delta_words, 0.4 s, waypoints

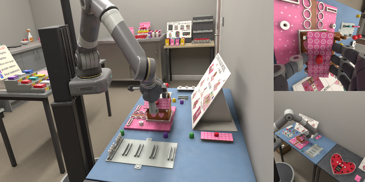R 57 428 988, 18 77 62, 21 -64 74, 53, tips 0 -39 176, 30 37 178, 0 37 178, -30 37 178. Base. Camera 546, -3 34 94, 100 9 0

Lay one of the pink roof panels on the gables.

R right 1 down 1 away 1 tipaway 0 close 15t500510498i500495499m500494499r500495499 B500500500
